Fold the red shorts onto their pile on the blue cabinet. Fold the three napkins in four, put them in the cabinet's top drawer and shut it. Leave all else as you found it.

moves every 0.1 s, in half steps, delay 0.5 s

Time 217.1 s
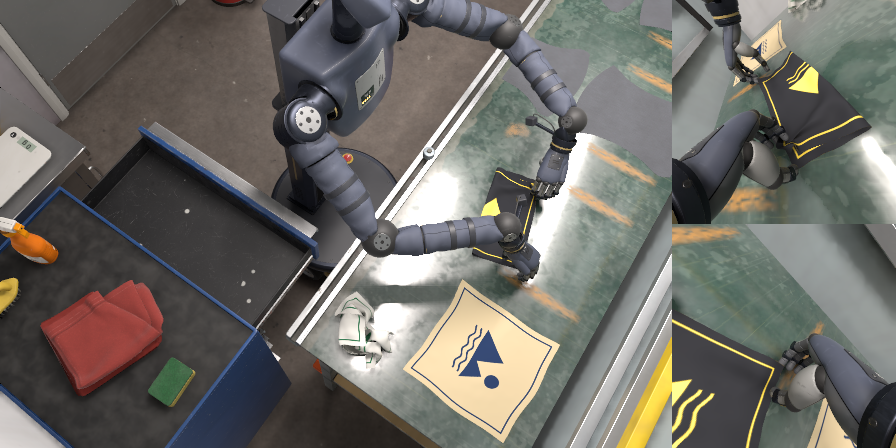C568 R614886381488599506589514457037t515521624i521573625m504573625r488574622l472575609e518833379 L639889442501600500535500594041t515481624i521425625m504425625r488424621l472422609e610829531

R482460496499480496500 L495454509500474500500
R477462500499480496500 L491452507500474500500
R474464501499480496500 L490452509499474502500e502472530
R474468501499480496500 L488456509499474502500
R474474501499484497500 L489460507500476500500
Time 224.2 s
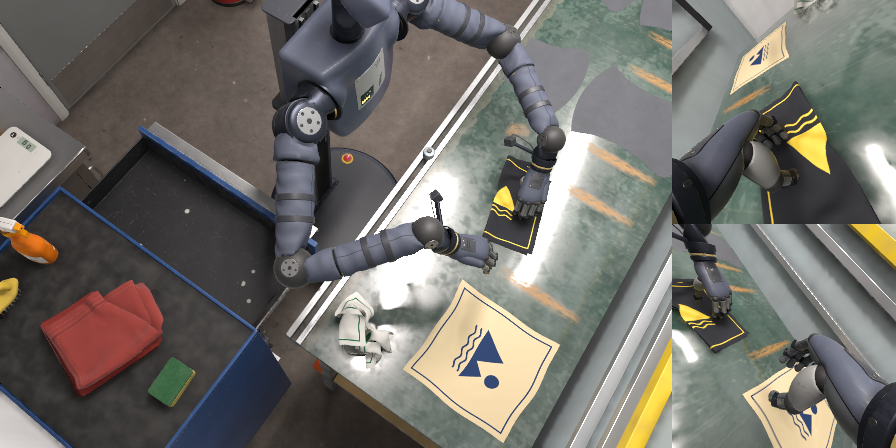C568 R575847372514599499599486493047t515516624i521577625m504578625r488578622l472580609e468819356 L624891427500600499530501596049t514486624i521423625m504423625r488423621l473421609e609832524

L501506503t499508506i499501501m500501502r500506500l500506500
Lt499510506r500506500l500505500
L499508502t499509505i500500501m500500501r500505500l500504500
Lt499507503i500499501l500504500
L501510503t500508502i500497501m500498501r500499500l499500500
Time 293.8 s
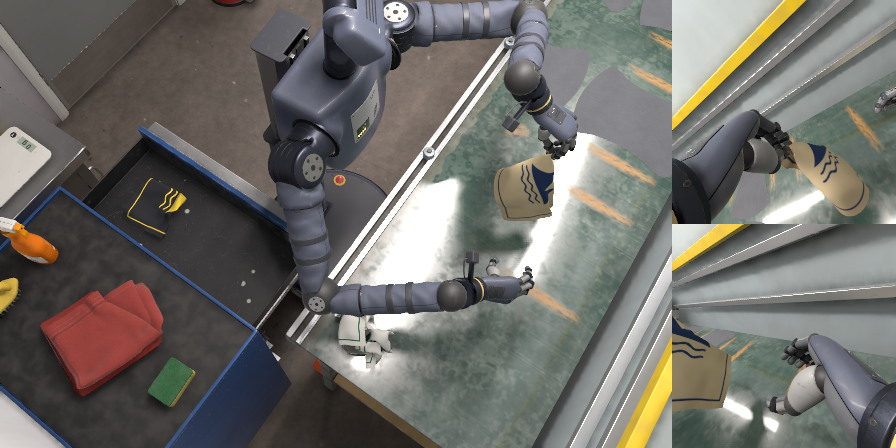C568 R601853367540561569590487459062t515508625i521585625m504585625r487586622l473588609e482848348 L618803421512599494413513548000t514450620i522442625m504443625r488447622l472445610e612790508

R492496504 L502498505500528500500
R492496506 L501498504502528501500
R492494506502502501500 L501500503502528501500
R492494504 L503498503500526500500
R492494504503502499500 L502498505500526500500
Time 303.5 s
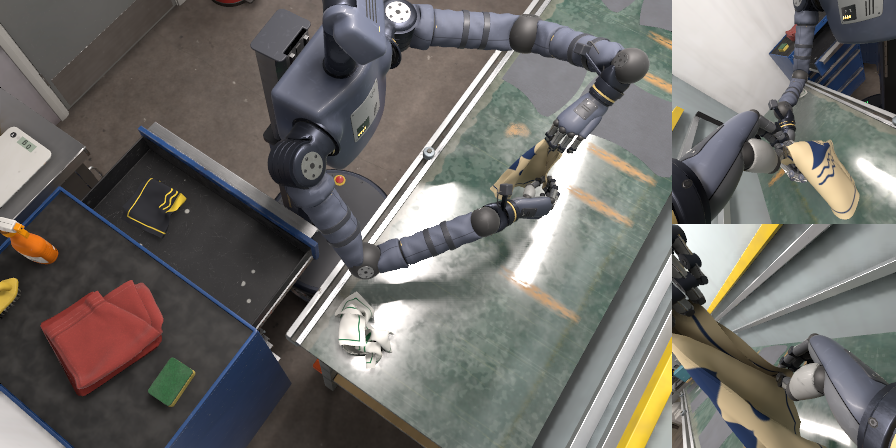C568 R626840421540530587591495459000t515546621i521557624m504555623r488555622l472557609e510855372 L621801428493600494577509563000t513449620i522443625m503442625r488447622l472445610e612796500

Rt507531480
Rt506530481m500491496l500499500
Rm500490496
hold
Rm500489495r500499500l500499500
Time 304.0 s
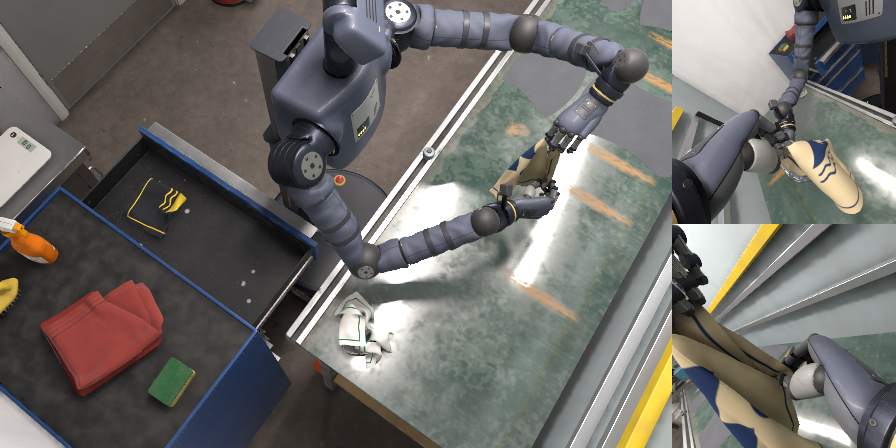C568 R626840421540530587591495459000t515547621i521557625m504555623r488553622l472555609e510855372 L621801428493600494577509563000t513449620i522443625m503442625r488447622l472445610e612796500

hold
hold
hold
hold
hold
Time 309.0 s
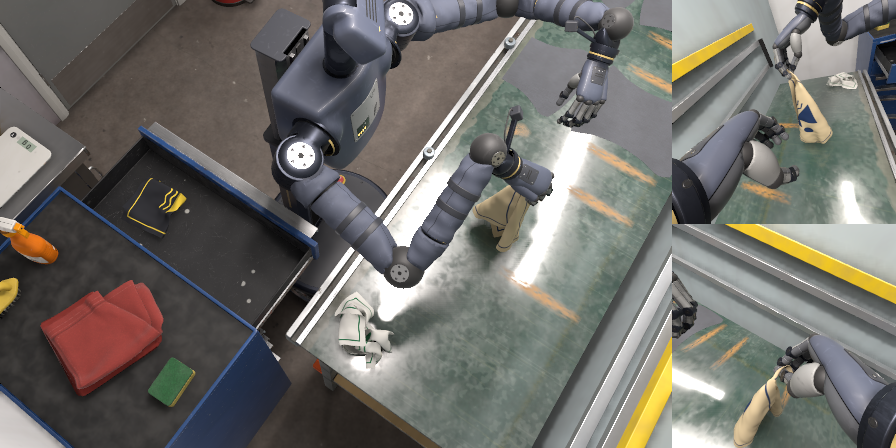C568 R605805402521595524588492453000t514552619i524553624m503557624r488551622l472553609e530809353 L632810454468594490505512599044t515483625i521424626m504423625r487424622l473421610e605802536

R497488501489502507500t506525483e508462507 L497528509493474513500
R497488503489502507500e508466507 L497528509491474514500
R497488503487502506500e503462503 L495530507490474511500
R495490502487502506500e506462508 L495532507492474512500
R496490501489502507500e504462508 L495530507492474512500
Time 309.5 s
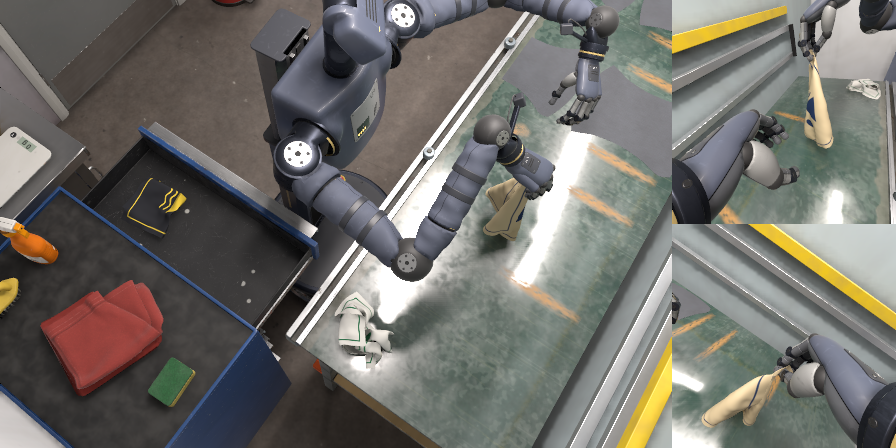C568 R604801402515598510587491452000t514553619i524553624m503558625r488551622l472553609e533798354 L632817458459590482478510597046t515484625i521423626m504423625r487422622l473420610e599804546

R497492501489502507500i495481491e505464510 L495532507491474514500
R497492501489502507500e503464510 L493534508491474514500
R497492503489502507500e504466512 L493536508492472512500
R497492501490504505500i496481490m502487494e504470512 L495538507492472512500
R497494501487502506500e502468511 L495538507492474512500
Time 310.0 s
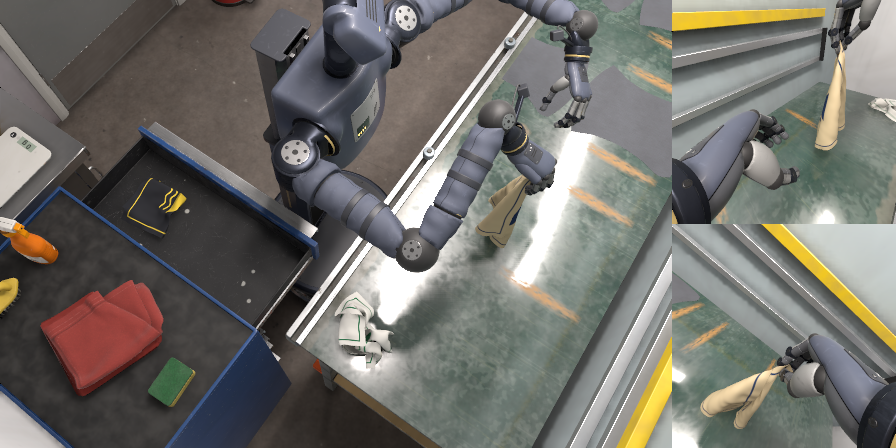C568 R603798402509600498587491451000t514553619i524553624m503558625r488551622l472553609e534787355 L631825459456582465453513588047t515484625i521423626m504422625r487422622l473420610e592805557

R497496501487502506500 L494538506492474512500
R499494502490502505500e504472514 L492536504492476512500
R499496504492502506500m501486494e502470513 L494532504492478510500
R499498502494502504500e497474508 L496526505495484509500
R500500500495502502500 L497520503496488505500
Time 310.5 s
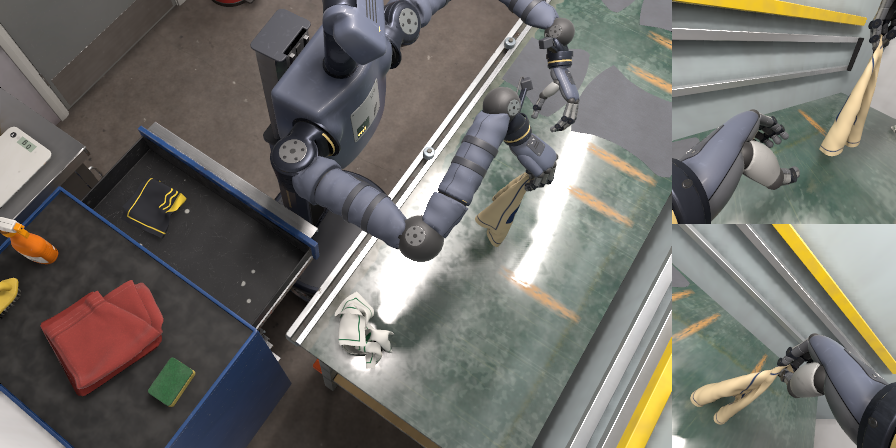C568 R602796402503599488586491449000t514553619i523554625m503558625r488551622l472553609e535778358 L630834461458573447431512572047t515484625i521423626m504422625r487422622l473420610e584801566

L498510499
hold
hold
hold
L500500500499500502500
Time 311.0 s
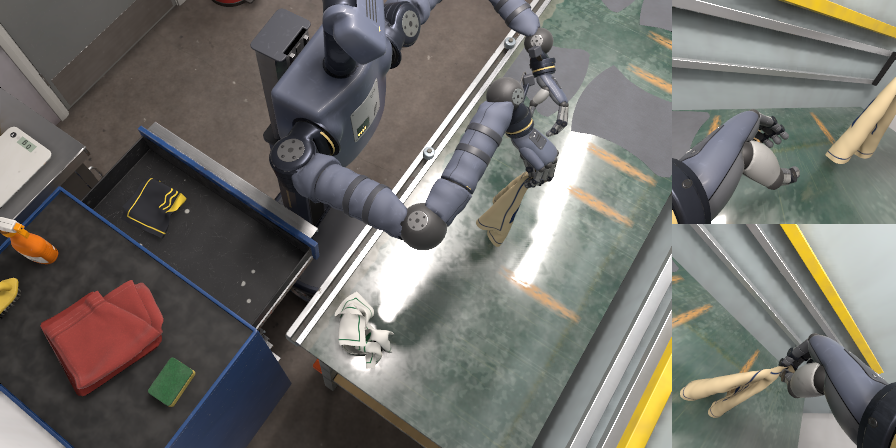C568 R601795402498598479585491449000t513553619i521554625m504559625r488551622l472553609e536771361 L629842462463566434418510556047t515484625i521423626m504422625r487422622l473420610e580798569

hold
L500500500500500500500
hold
hold
hold
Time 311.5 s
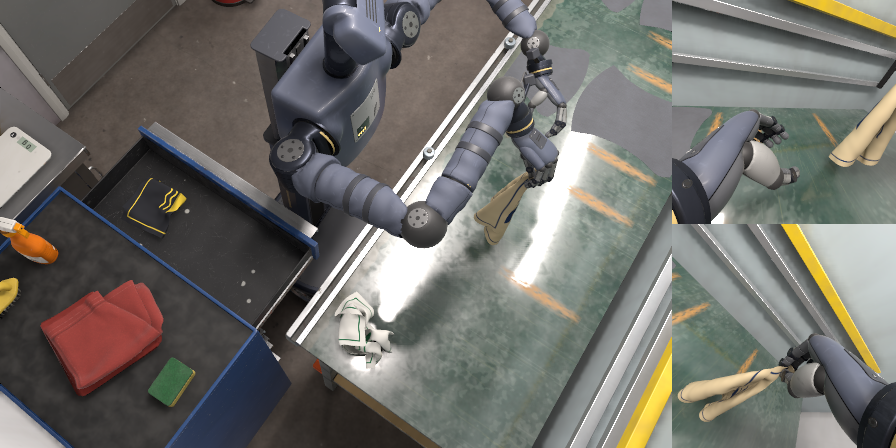C568 R601795402497597478585491448000t513553618i521554625m503559625r488551622l472553609e536770362 L629844462465564432415509553047t515484625i521423626m504422625r487422622l473420610e579798570

hold
hold
hold
hold
hold
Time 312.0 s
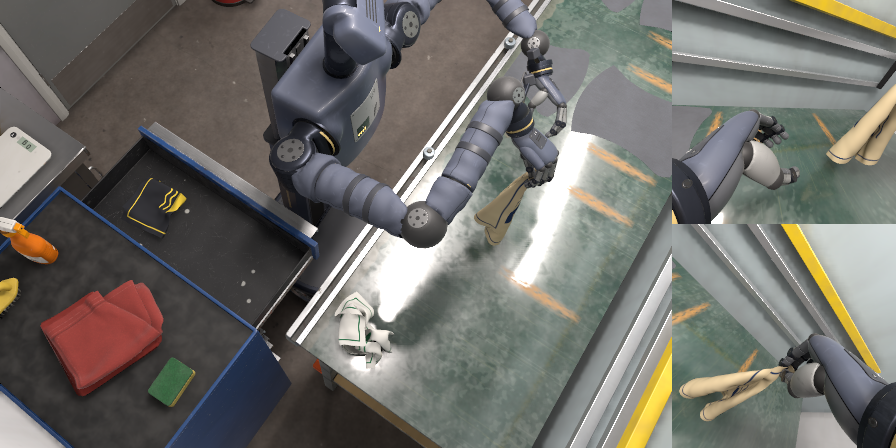C568 R601795402497597478585491448000t513553618i521554625m503559625r488551622l472553609e536770362 L629844462464564432415509553047t515484625i521423626m504422625r487422622l473420610e579798570

hold
hold
hold
hold
hold
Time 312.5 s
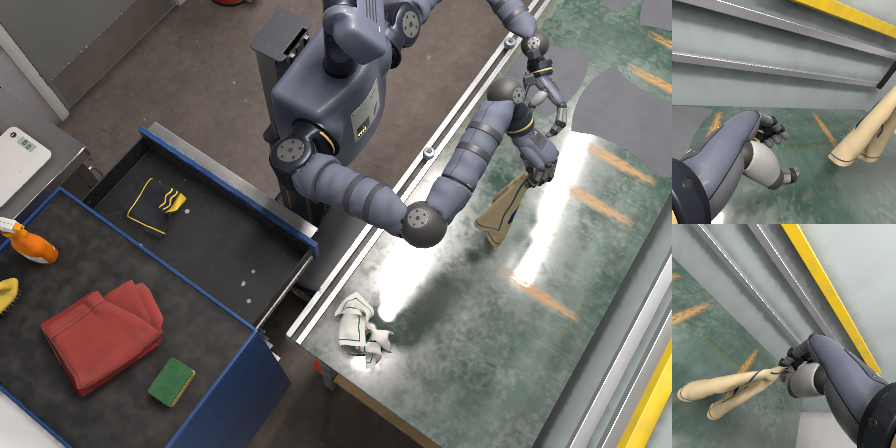C568 R601795402497597478585491448000t513553618i521554625m503559625r488551622l472553609e536770362 L629844462464564432415509553047t515484625i521423626m504422625r487422622l473420610e579798570

hold
hold
hold
hold
hold
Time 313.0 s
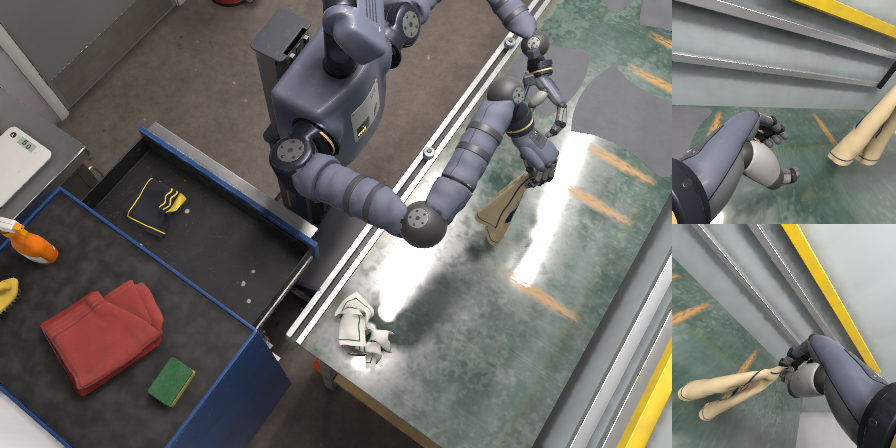C568 R601795402497597478585491448000t513553618i521554625m503559625r488551622l472553609e536770362 L629844462464564432415509553047t515484625i521423626m504422625r487422622l473420610e579798570

Ri498480490
hold
hold
hold
hold
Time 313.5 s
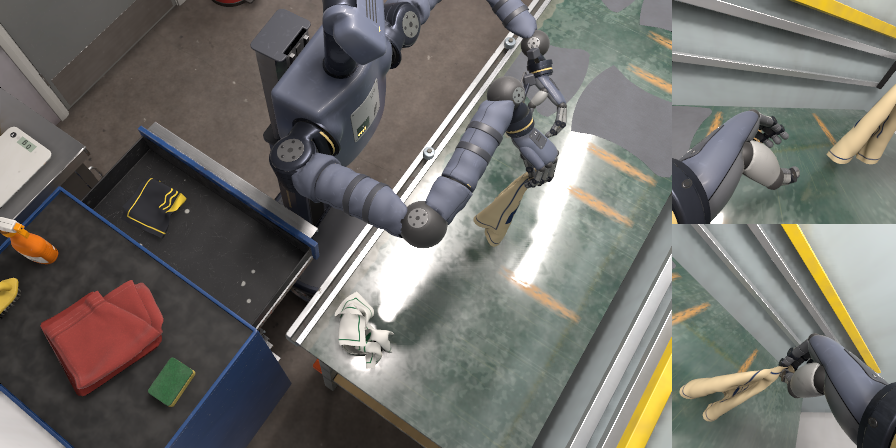C568 R601795402497597478585491448000t513553618i521554625m503559625r488551622l472553609e536770362 L629844462464564432415509553047t515484625i521423626m504422625r487422622l473420610e579798570

hold
hold
hold
hold
hold
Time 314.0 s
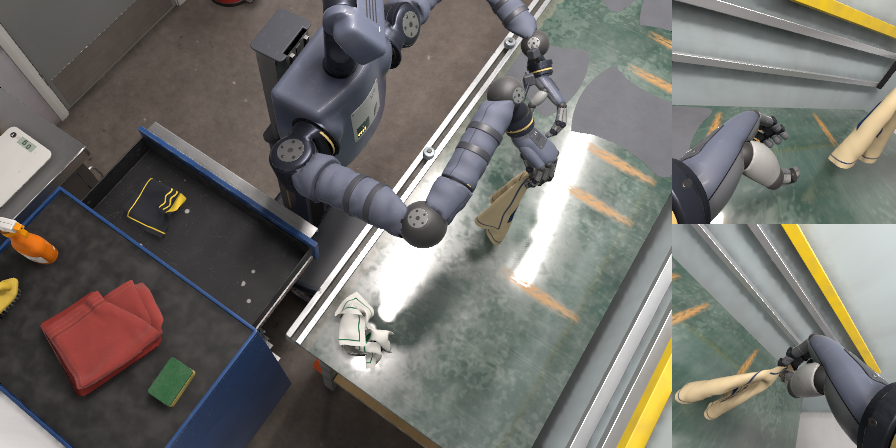C568 R601795402497597478585491448000t514553619i523553624m504559625r488551622l472553609e536770362 L629844462464564432415509553047t515484625i521423626m504422625r487422622l473420610e579798570

hold
hold
hold
hold
hold
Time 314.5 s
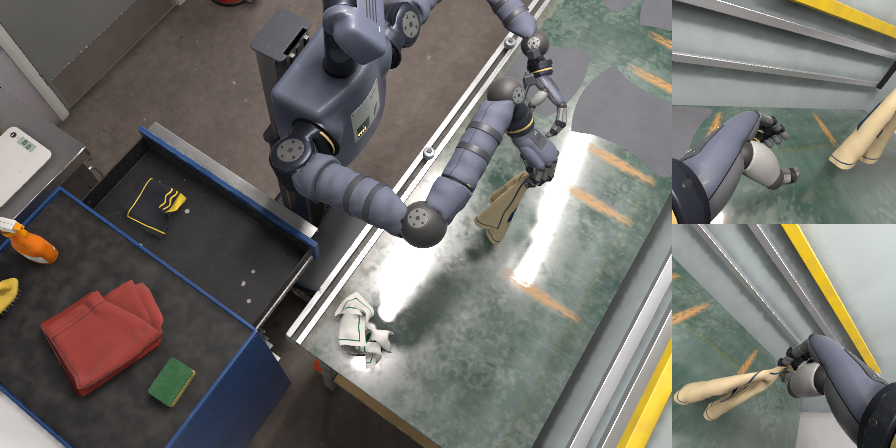C568 R601795402497597478585491448000t514553619i523553624m504559625r488551622l472553609e536770362 L629844462464564432415509553047t515484625i521423626m504422625r487422622l473420610e579798570

hold
hold
hold
hold
hold
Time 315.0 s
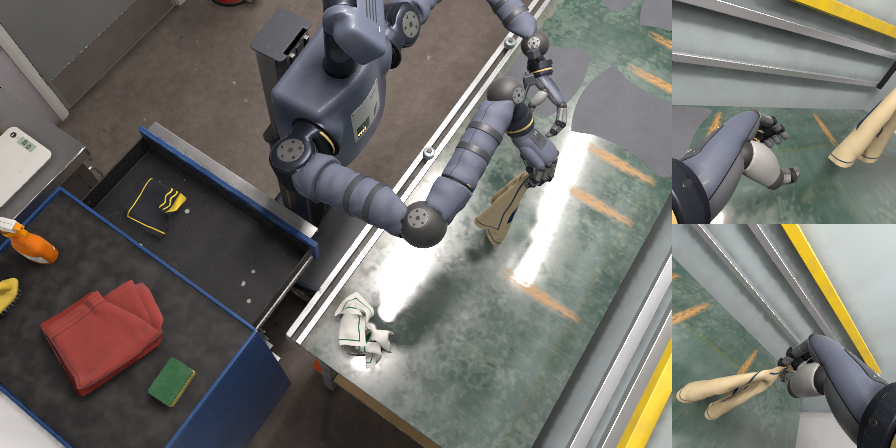C568 R601795402497597478585491448000t514553619i523553624m504559625r488551622l472553609e536770362 L629844462464564432415509553047t515484625i521423626m504422625r487422622l473420610e579798570

hold
hold
hold
hold
hold
hold
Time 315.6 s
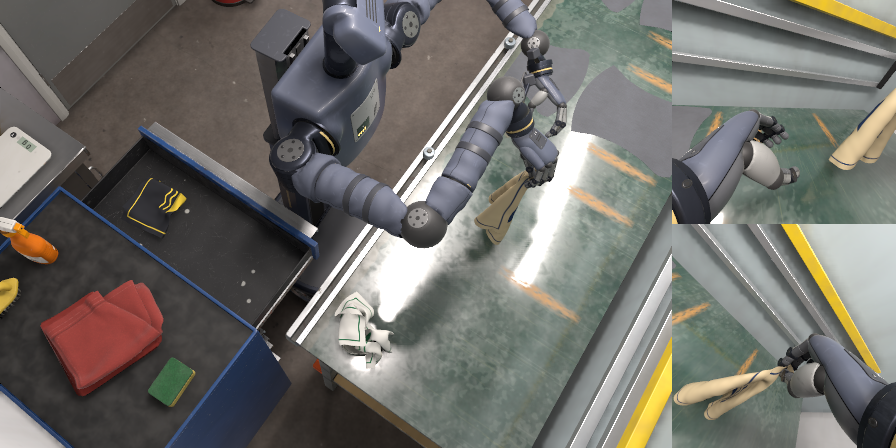C568 R601795402497597478585491448000t514553619i523553624m504559625r488551622l472553609e536770362 L629844462464564432415509553047t515484625i521423626m504422625r487422622l473420610e579798570

hold
hold
hold
hold
hold
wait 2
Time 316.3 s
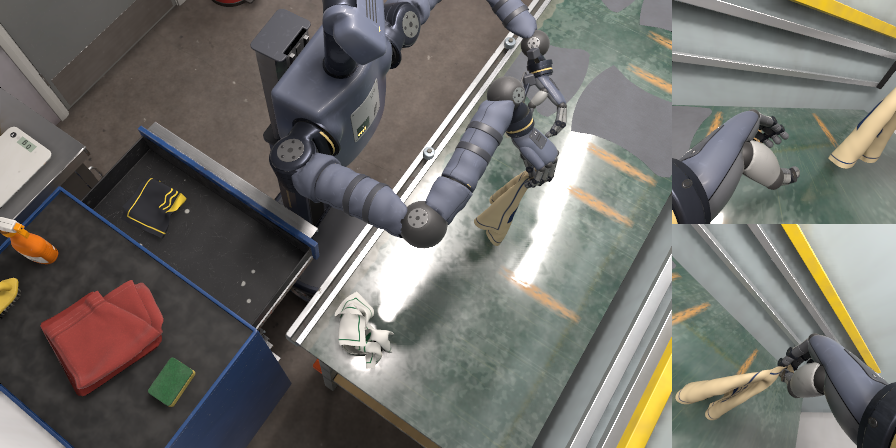C568 R601795402497597478585491448000t514553619i523553624m504559625r488551622l472553609e536770362 L629844462464564432415509553047t515484625i521423626m504422625r487422622l473420610e579798570

hold
hold
hold
hold
hold
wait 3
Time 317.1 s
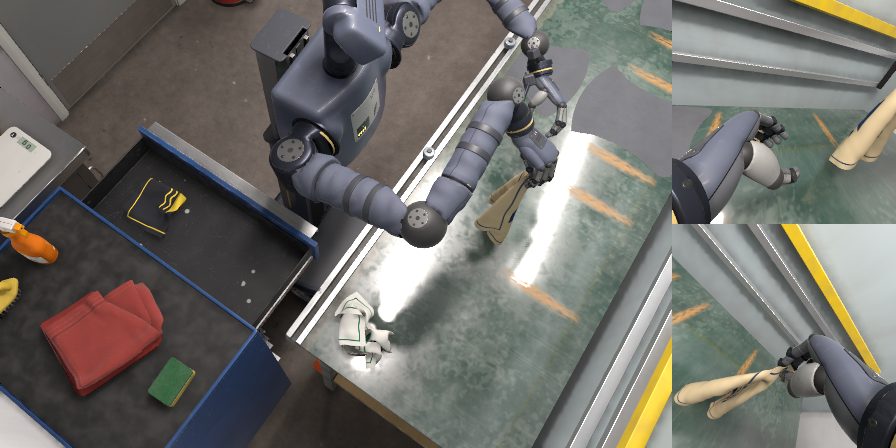C568 R601795402497597478585491448000t514553619i523553624m504559625r488551622l472553609e536770362 L629844462464564432415509553047t515484625i521423626m504422625r487422622l473420610e579798570

hold
hold
hold
hold
hold
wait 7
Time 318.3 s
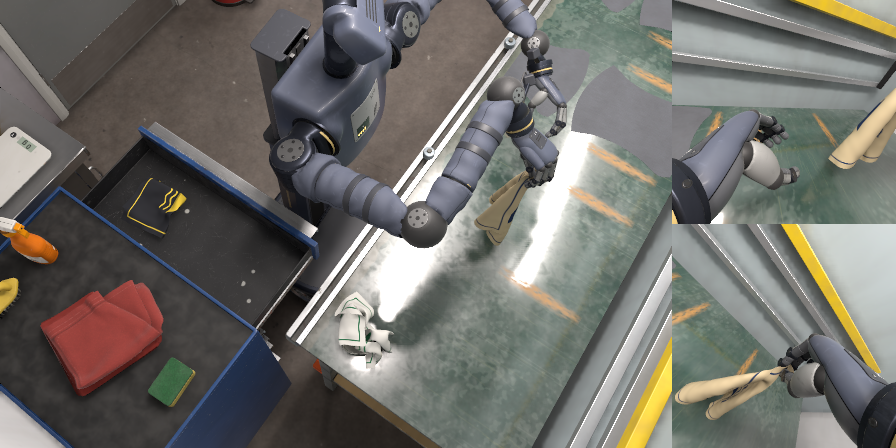C568 R601795402497597478585491448000t514553619i523553624m504559625r488551622l472553609e536770362 L629844462464564432415509553047t515484625i521423626m504422625r487422622l473420610e579798570

hold
hold
hold
hold
hold
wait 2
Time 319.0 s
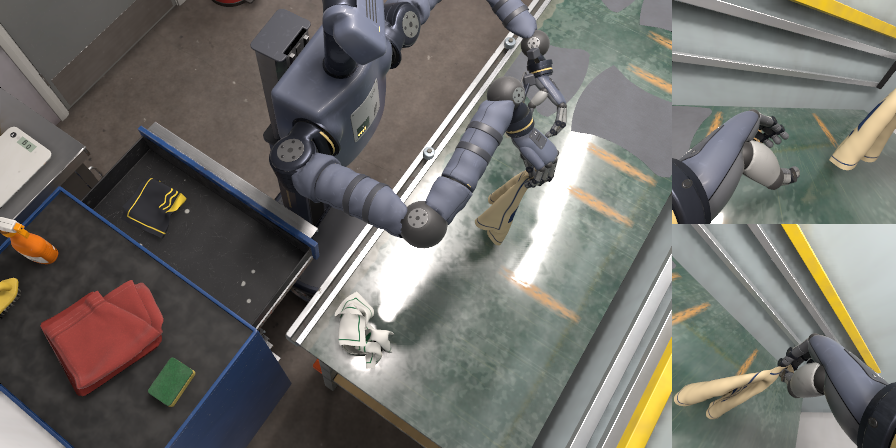C568 R601795402497597478585491448000t514553619i523553624m504559625r488551622l472553609e536770362 L629844462464564432415509553047t515484625i521423626m504422625r487422622l473420610e579798570

hold
hold
hold
hold
hold
hold
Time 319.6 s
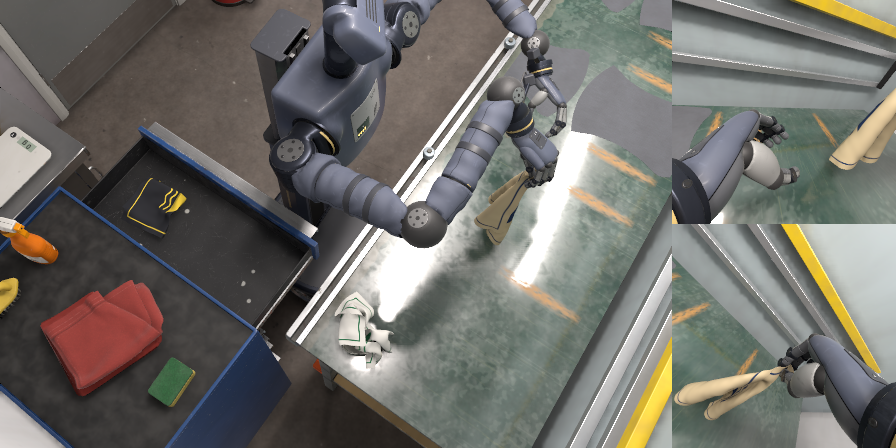C568 R601795402497597478585491448000t514553619i523553624m504559625r488551622l472553609e536770362 L629844462464564432415509553047t515484625i521423626m504422625r487422622l473420610e579798570

hold
hold
hold
hold
hold
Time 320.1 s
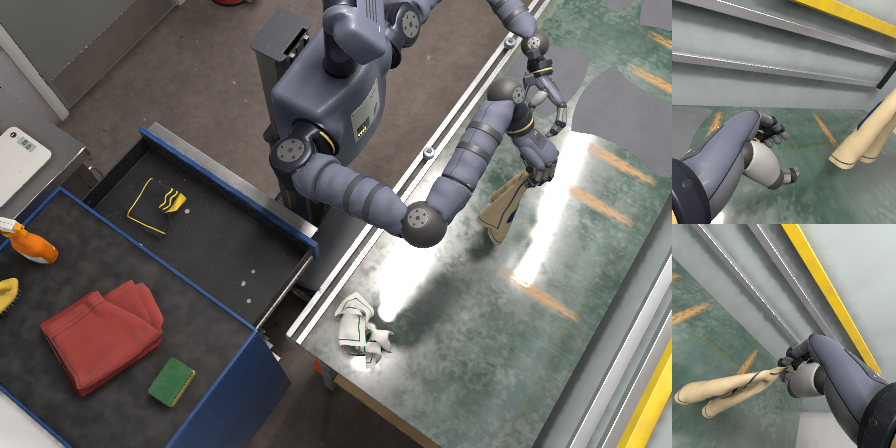C568 R601795402497597478585491448000t514553619i523553624m504559625r488551622l472553609e536770362 L629844462464564432415509553047t515484625i521423626m504422625r487422622l473420610e579798570

hold
hold
hold
hold
hold
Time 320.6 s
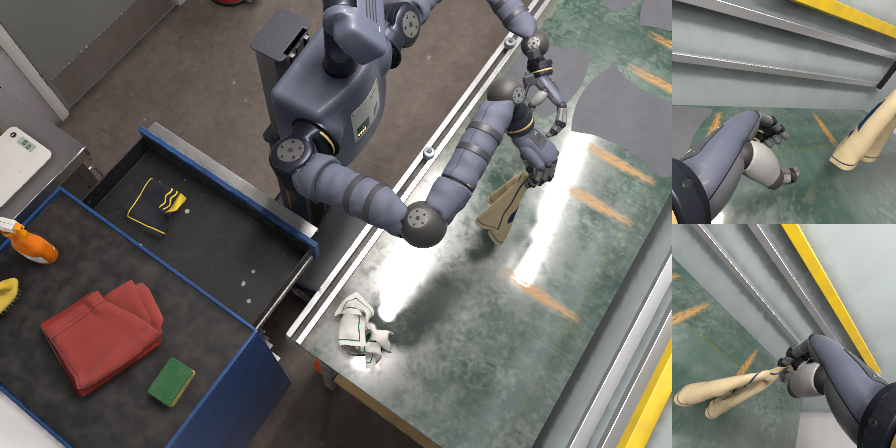C568 R601795402497597478585491448000t514553619i523553624m504559625r488551622l472553609e536770362 L629844462464564432415509553047t515484625i521423626m504422625r487422622l473420610e579798570

hold
hold
hold
hold
hold
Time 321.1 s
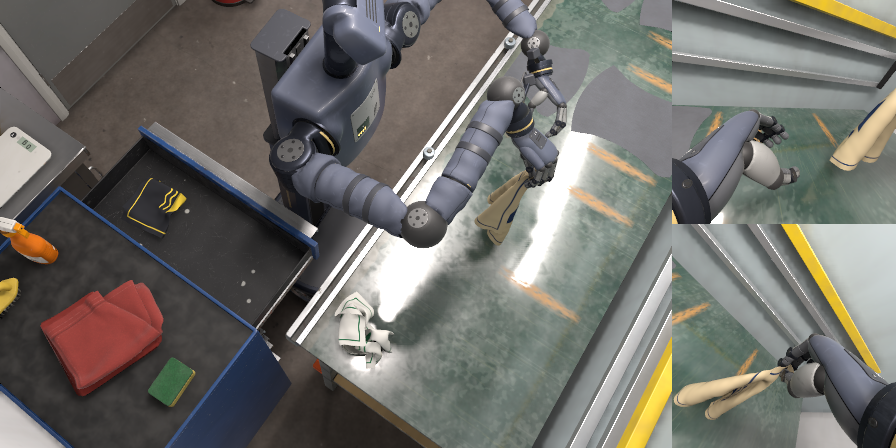C568 R601795402497597478585491448000t514553619i523553624m504559625r488551622l472553609e536770362 L629844462464564432415509553047t515484625i521423626m504422625r487422622l473420610e579798570

hold
hold
hold
hold
hold
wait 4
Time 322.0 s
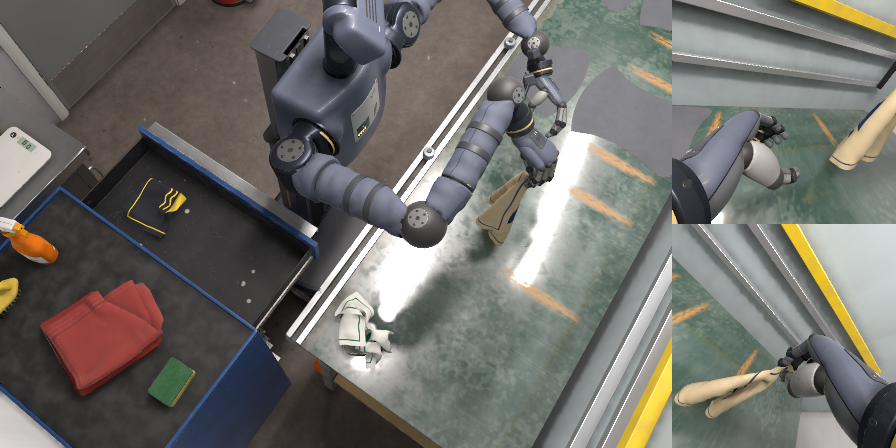C568 R601795402497597478585491448000t514553619i523553624m504559625r488551622l472553609e536770362 L629844462464564432415509553047t515484625i521423626m504422625r487422622l473420610e579798570

hold
hold
hold
hold
hold
hold
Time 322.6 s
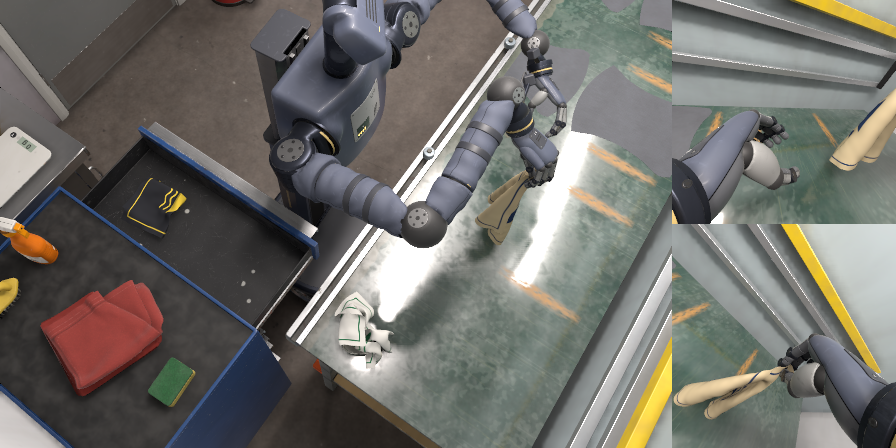C568 R601795402497597478585491448000t514553619i523553624m504559625r488551622l472553609e536770362 L629844462464564432415509553047t515484625i521423626m504422625r487422622l473420610e579798570

hold
hold
hold
hold
hold
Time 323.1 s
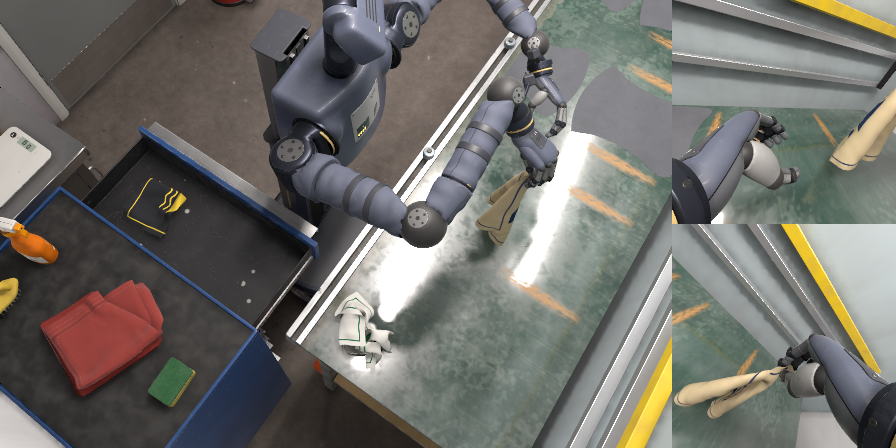C568 R601795402497597478585491448000t514553619i523553624m504559625r488551622l472553609e536770362 L629844462464564432415509553047t515484625i521423626m504422625r487422622l473420610e579798570

hold
hold
hold
hold
hold
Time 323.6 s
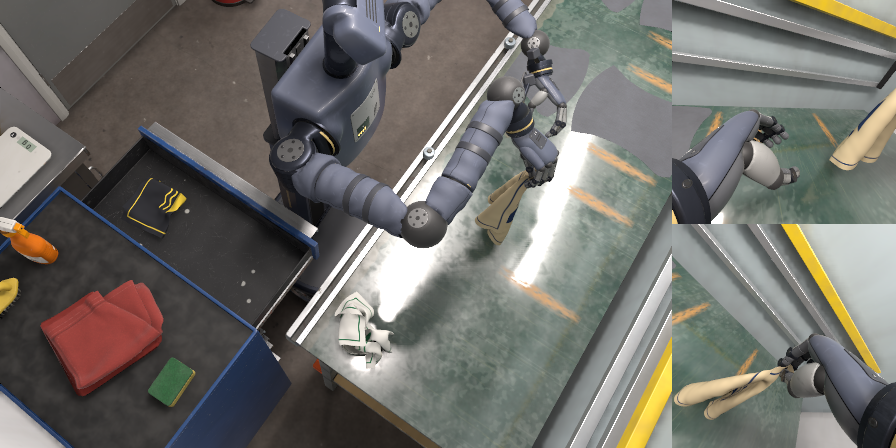C568 R601795402497597478585491448000t514553619i523553624m504559625r488551622l472553609e536770362 L629844462464564432415509553047t515484625i521423626m504422625r487422622l473420610e579798570

hold
hold
hold
hold
hold
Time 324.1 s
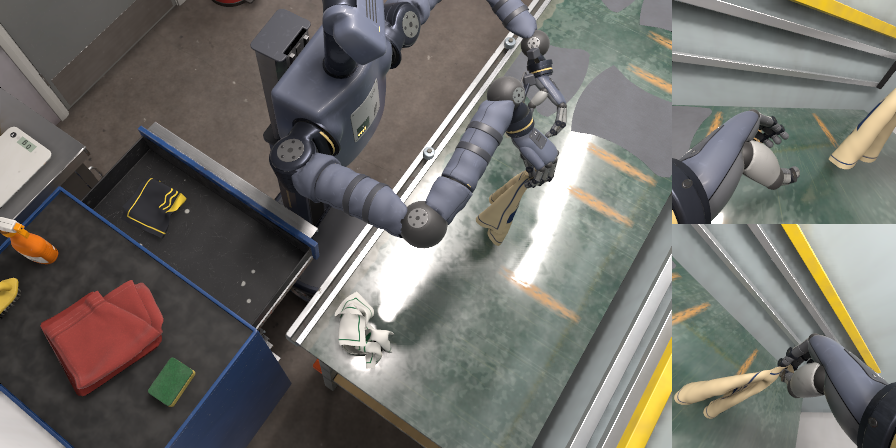C568 R601795402497597478585491448000t514553619i523553624m504559625r488551622l472553609e536770362 L629844462464564432415509553047t515484625i521423626m504422625r487422622l473420610e579798570

hold
hold
hold
hold
hold
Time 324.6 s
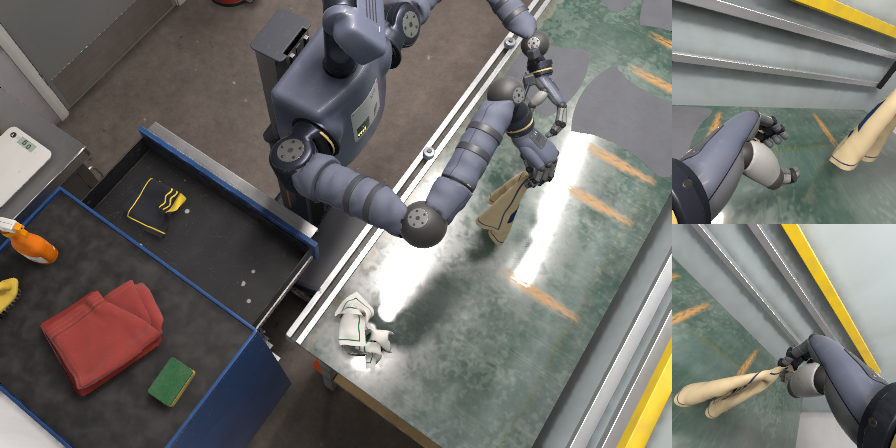C568 R601795402497597478585491448000t514553619i523553624m504559625r488551622l472553609e536770362 L629844462464564432415509553047t515484625i521423626m504422625r487422622l473420610e579798570

hold
hold
hold
hold
hold
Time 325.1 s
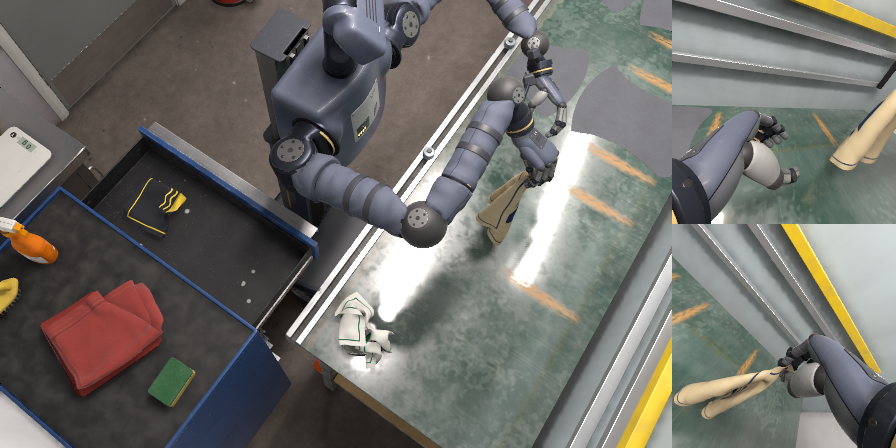C568 R601795402497597478585491448000t514553619i523553624m504559625r488551622l472553609e536770362 L629844462464564432415509553047t515484625i521423626m504422625r487422622l473420610e579798570

hold
hold
hold
hold
hold
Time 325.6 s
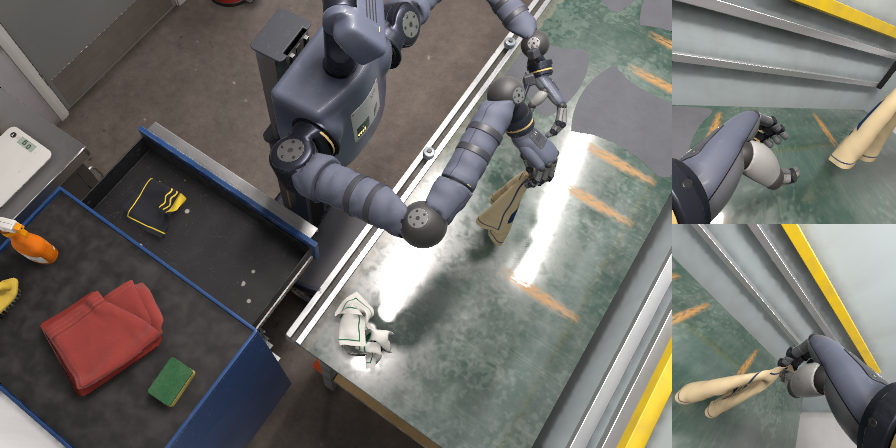C568 R601795402497597478585491448000t514553619i523553624m504559625r488551622l472553609e536770362 L629844462464564432415509553047t515484625i521423626m504422625r487422622l473420610e579798570

hold
hold
hold
hold
hold
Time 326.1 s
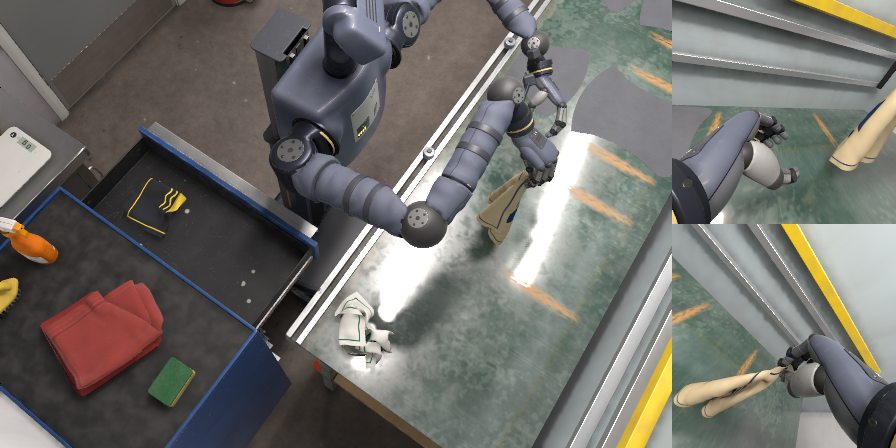C568 R601795402497597478585491448000t514553619i523553624m504559625r488551622l472553609e536770362 L629844462464564432415509553047t515484625i521423626m504422625r487422622l473420610e579798570

hold
hold
hold
hold
hold
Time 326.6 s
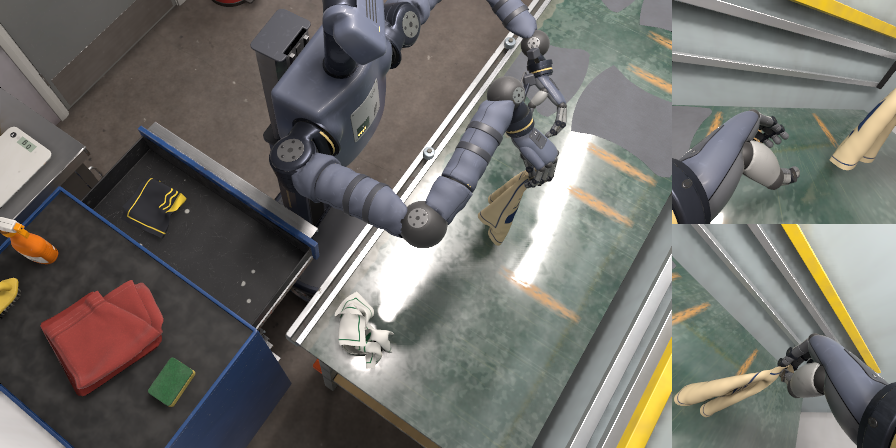C568 R601795402497597478585491448000t514553619i523553624m504559625r488551622l472553609e536770362 L629844462464564432415509553047t515484625i521423626m504422625r487422622l473420610e579798570

hold
hold
hold
hold
hold
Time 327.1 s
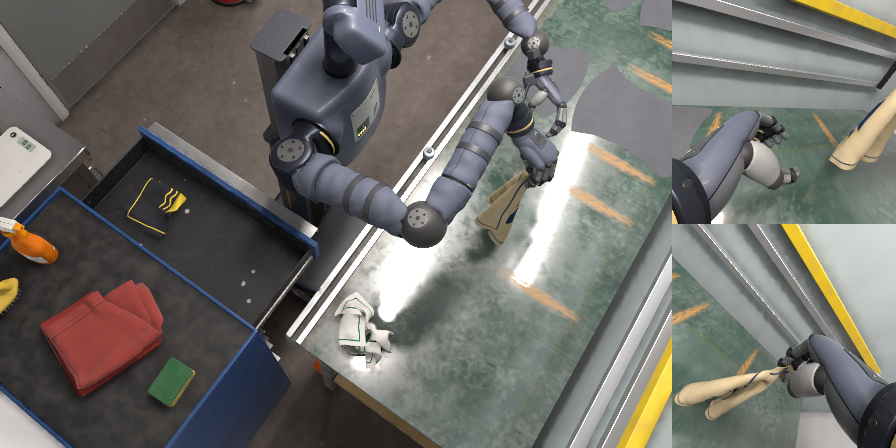C568 R601795402497597478585491448000t514553619i523553624m504559625r488551622l472553609e536770362 L629844462464564432415509553047t515484625i521423626m504422625r487422622l473420610e579798570

hold
hold
hold
hold
hold
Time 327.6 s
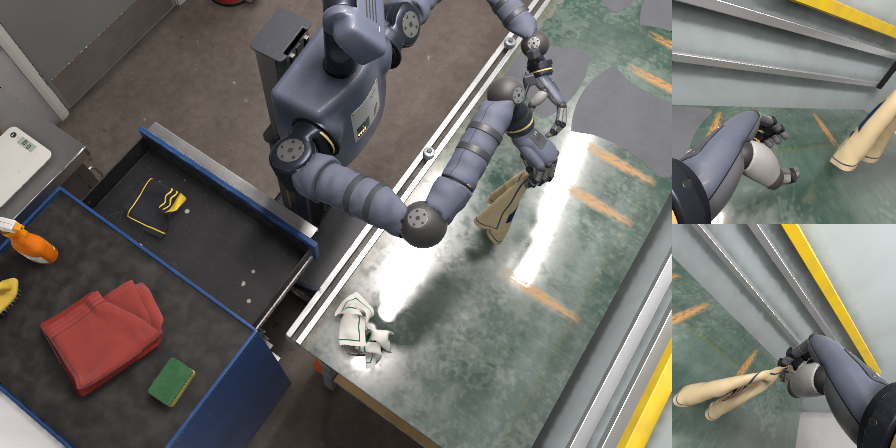C568 R601795402497597478585491448000t514553619i523553624m504559625r488551622l472553609e536770362 L629844462464564432415509553047t515484625i521423626m504422625r487422622l473420610e579798570

hold
hold
hold
hold
hold
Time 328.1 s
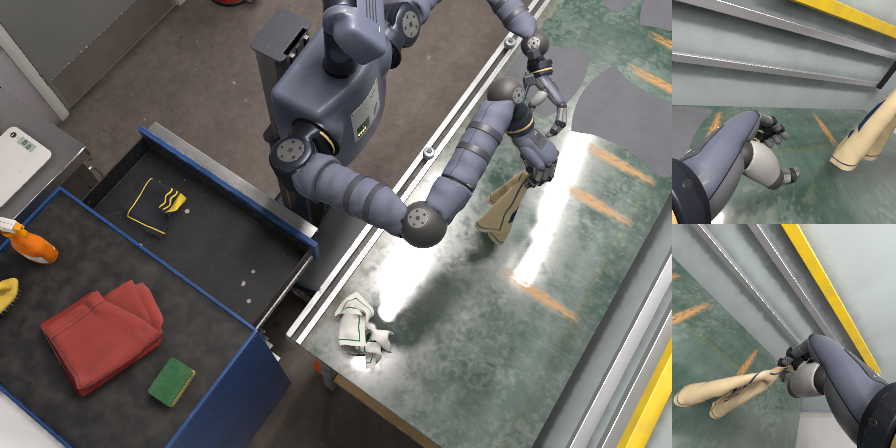C568 R601795402497597478585491448000t514553619i523553624m504559625r488551622l472553609e536770362 L629844462464564432415509553047t515484625i521423626m504422625r487422622l473420610e579798570

R499498502500494500500e491486495
R499496502500488500500e486480491
R497494501501484498500e480478484
R497494501501480496500e476480479
R497494501503476497500
R497492501503472497500
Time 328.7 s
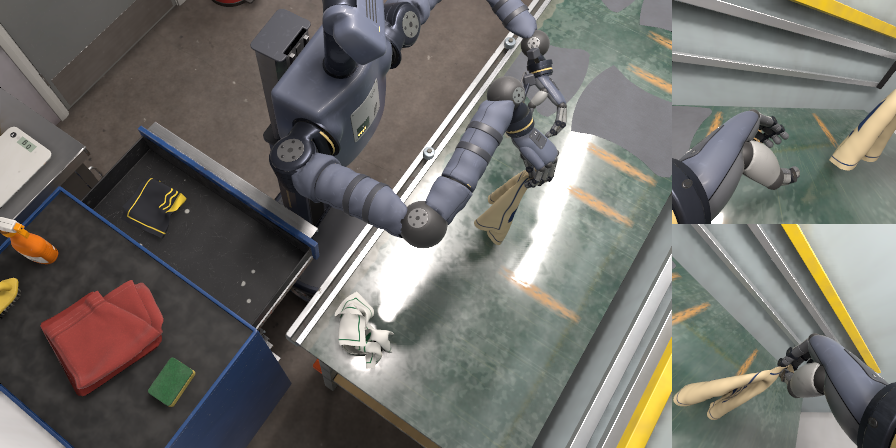C568 R601795402497597478586491449000t514553619i523553624m504559625r488551622l472553609e536770362 L629844462464564432415509553047t515484625i521423626m504422625r487422622l473420610e579798570

R497494503503470497500
R497492503504472495500
R497494503501472496500
R499494504501470496500
R499494502503470497500e479510476
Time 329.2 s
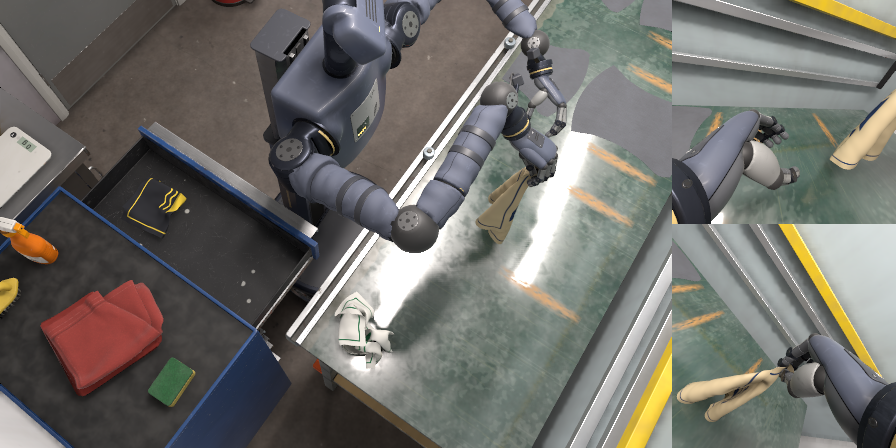C568 R601794403503598479593490466000t514553619i523553624m503559625r488551622l472553609e531765358 L629844462464564432415509553047t515484625i521423626m504422625r487422622l473420610e579798570

R499494502504472495500
R497494501504472495500
R497496501503472497500
R499496502503472497500
R499498504503470497500
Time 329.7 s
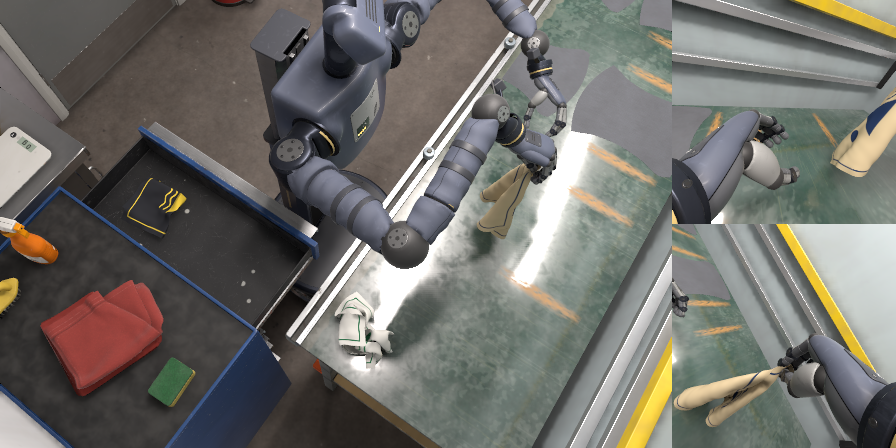C568 R601792404512598483599487492000t514553618i523553624m503559625r488551622l472553609e526769351 L629844462464564432415509553047t515484625i521423626m504422625r487422622l473420610e579798570

R499496502503470499500
R499496502503470499500
R499496502503472499500
R500496500503472499500
R501498503504470499500r500499500
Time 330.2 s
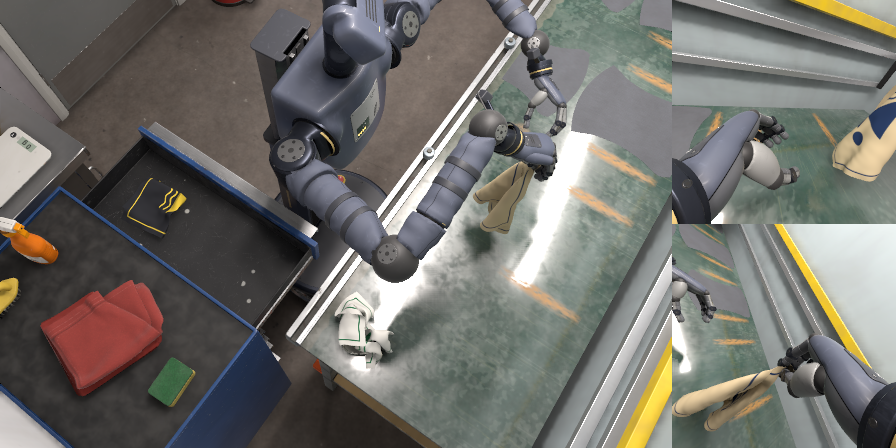C568 R601791405519598490597483518000t514553618i523553624m503559625r488551622l472553609e522773345 L629844462464564432415509553047t515484625i521423626m504422625r487422622l473420610e579798570

R501496503504470499500
R499498502503472499500
R499496502503472499500
R499498502504470499500
R501496503504470499500l500499500
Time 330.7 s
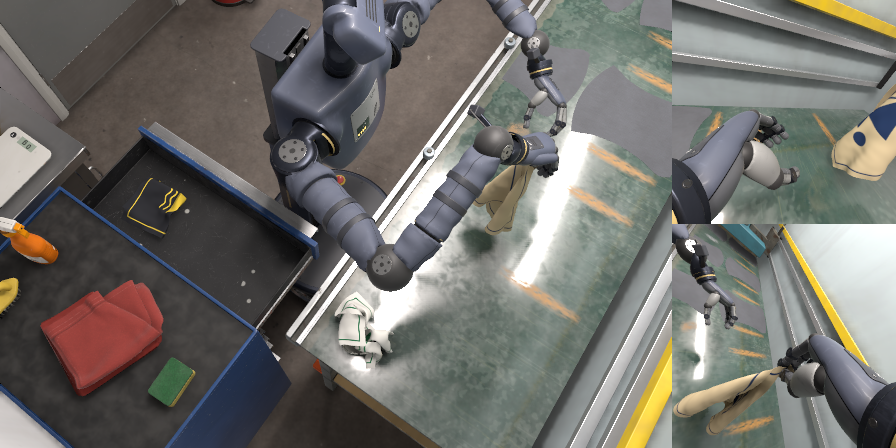C568 R601790406522597497588481544000t514554618i523552624m503559626r488551622l472553609e519779342 L629844462464564432415509553047t515484625i521423626m504422625r487422622l473420610e579798570

R501498503503470499500
R501498503503472499500
R501500503502472501500e510508508
R501498503502470501500
R501498503503470499500
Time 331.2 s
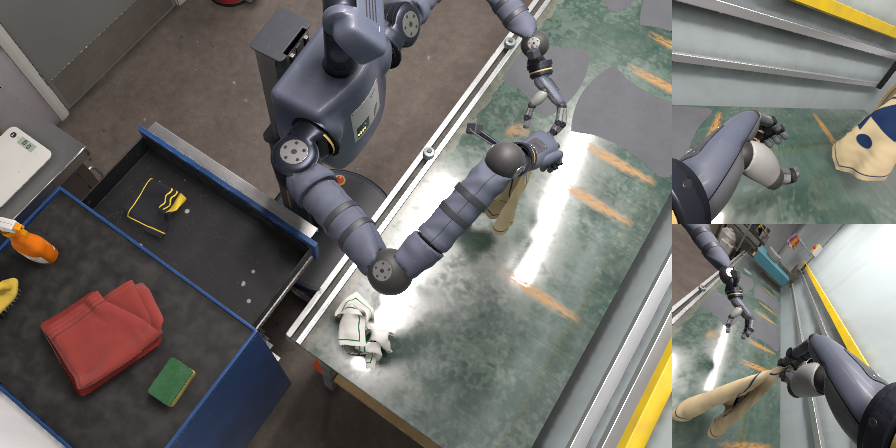C568 R601789407523597507573479565000t514554618i523552624m503559626r488551622l472553609e520784342 L629844462464564432415509553047t515484625i521423626m504422625r487422622l473420610e579798570

R501498503504472499500
R499498502504474499500
R500500500502476501500
R501500503500482500500
R501500503500486500500
